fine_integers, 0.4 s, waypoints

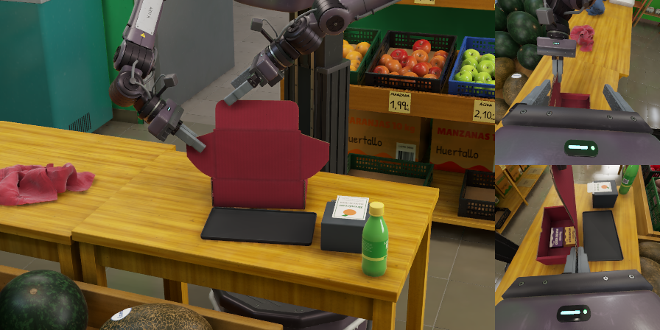R 518 161 158, -45 62 -64, 81 59 0, 2. L 422 182 268, 46 -62 -64, -81 -58 -1, 104. Camera 1701 1429 909, -66 -62 -42, -68 73 -2
51815,16077,15820,-10466,-20675,-4902,181,42249,18224,26767,22602,-11633,10704,10376

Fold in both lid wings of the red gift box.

51828,16073,15847,-10555,-20616,-4864,0,39219,16158,22856,22605,-11602,10557,10326
